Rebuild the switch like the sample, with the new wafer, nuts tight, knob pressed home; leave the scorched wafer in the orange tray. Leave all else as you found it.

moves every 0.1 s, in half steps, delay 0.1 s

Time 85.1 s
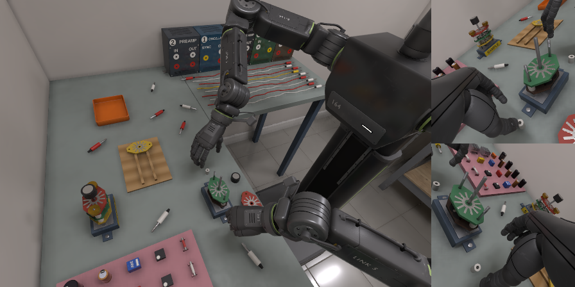C547 R509624356501600498435499424068t513499605i518580605m503580605r490580602l477580590e530550444 L530626310500595530600500499015t512480605i512441605m506465561r492466555l482467549e623594266

R516462452503528501500l500501500 L566422454493500499500
R518470439503538501500 L570428454493500499500
R522480425503544501500 L562440458493500499500m500499501l500500501
R522490421501546502500e499494388 L547454469
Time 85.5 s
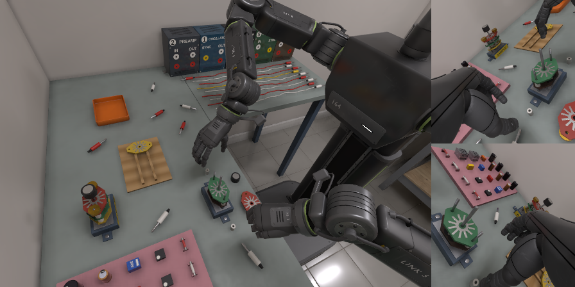C547 R512618348500600499423500436068t513499605i518580605m503580605r490580602l477581589e529547432 L541613302500597526600500500015t512480605i512441605m505464562r492466556l482467549e633587261

R521502431501540502500e504496397 L527472483497502499500
R516512447501534502500
R512530464501522502500
R509548474
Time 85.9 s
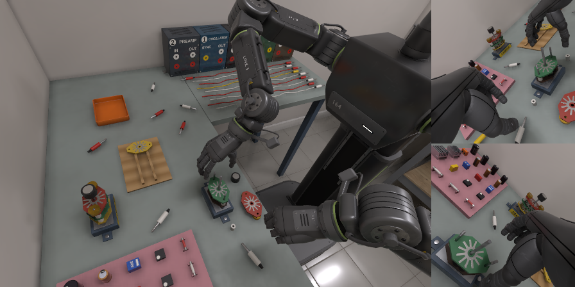C547 R515618337500600500411500454068t513499605i518580605m503580605r490580602l477581589e530546419 L545609299500597525600500499015t512480605i512441605m505463562r492466556l482467550e636585260

R507560487
R504564495
R503556501
R501542502
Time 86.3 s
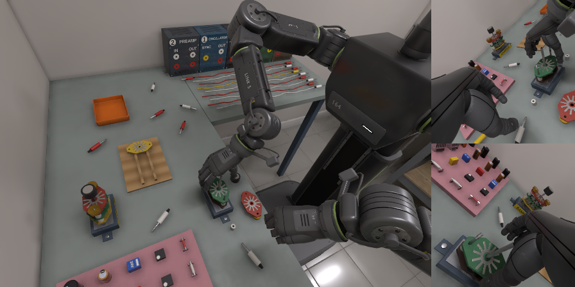C547 R516627333499600500409500459068t513499605i518580605m503580605r490580602l477581589e530552413 L545609299500597525600500499015t512480605i512441605m505463562r492466556l482467550e636585260

R502524503e499514494
Re500506496
R502502503
hold
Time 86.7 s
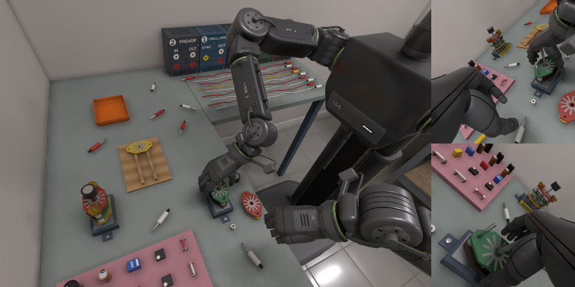C547 R516633333499600500409499459068t513499605i518580605m503580605r490580602l477581589e530555411 L545609299500597525600500499015t512480605i512441605m505463562r492466556l482467550e636585260

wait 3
R499498503
hold
R499498503
hold
hold
Rt500505500i500495500m500495500r500494500l500495502
Rt500510500i500489500m500489500r500489500l500490502
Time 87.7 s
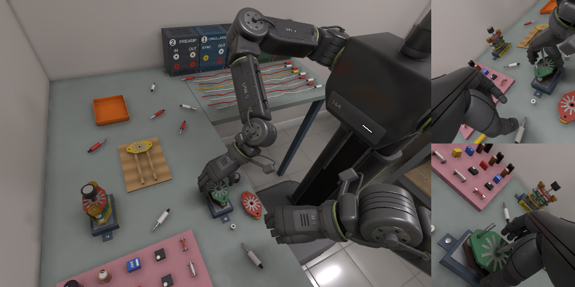C547 R516633334499600500409499459066t513500605i518579605m503579605r490579602l477580590e529555412 L545609299500597525600500499015t512480605i512441605m505463562r492466556l482467550e636585260

Rt500501500i500499500m500499500r500495500l500495502
Rt500509500i500496500m500498500r500495500l500496500
Rt500502500i500497500m500496500r500497500l500498500
Ri500496500m500495500
